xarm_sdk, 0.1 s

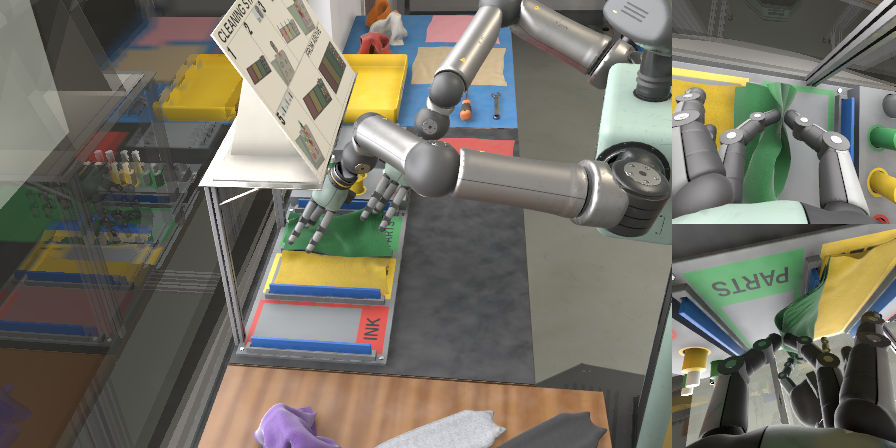R 593 62 100, 47 26 -84, -17 96 20, 0, tips 0 -11 145, 23 89 140, 0 6 148, -23 78 145. L 752 113 78, 61 -2 -79, 19 -97 16, 2, tips 0 9 144, 23 -89 139, 0 -11 146, -23 -89 139. Base. Camera 142 1447 1097, 30 -76 -58, -94 -33 -7
right.set_servo_cartesian([592.8, 61.6, 99.8, 166.3, 30.1, -176.7])
right.set_gripper_position(0)
right.move_thumb(0.0, -11.2, 145.4)
right.move_index(23.0, 88.7, 140.3)
right.move_middle(0.0, 5.8, 147.6)
right.move_ring(-23.0, 78.0, 144.8)
left.set_servo_cartesian([751.6, 112.5, 78.4, 168.6, -35.8, 17.6])
left.set_gripper_position(12)
left.move_thumb(0.0, 8.6, 144.1)
left.move_index(23.0, -89.0, 139.2)
left.move_middle(0.0, -10.9, 145.5)
left.move_ring(-23.0, -88.7, 139.2)
base.move(0.0, 0.0, 0.0)

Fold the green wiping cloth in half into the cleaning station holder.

right.set_servo_cartesian([594.7, 54.0, 93.8, 167.1, 29.8, -176.3])
right.move_thumb(0.0, -1.6, 141.7)
right.move_index(23.0, 89.0, 140.3)
right.move_middle(0.0, -9.3, 140.7)
right.move_ring(-23.0, 77.8, 144.9)
left.set_servo_cartesian([752.8, 106.2, 76.2, 173.0, -35.5, 15.0])
left.set_gripper_position(0)
left.move_thumb(0.0, 6.7, 143.4)
left.move_index(23.0, -88.6, 139.1)
left.move_middle(0.0, -7.7, 144.5)
left.move_ring(-23.0, -88.5, 139.4)
